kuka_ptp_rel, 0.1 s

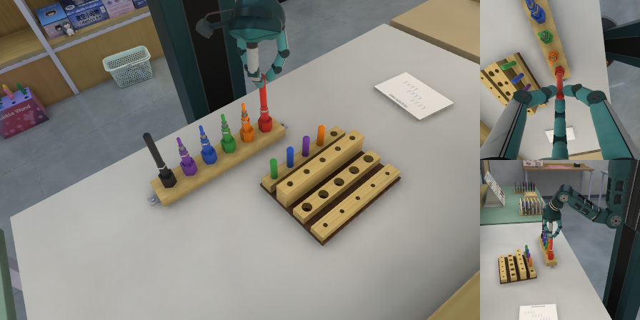R joints 12 -11 134 -25 -90 -147, 326 -100 171, 0 0 -100, -61 80 0, 12, tips 0 -14 153, 13 7 153, -13 7 153. Torso joints 817. Camera 746 -411 546, -56 31 -77, 59 80 -11

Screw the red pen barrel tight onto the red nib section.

PTP_REL {A1 -1.26, A2 1.87, A3 -1.75, A4 -4.93, A5 -5.79, A6 8.12}
GRIP(9.3)
SET_index({index_x 0.1, index_y -1.0, index_z -0.8})
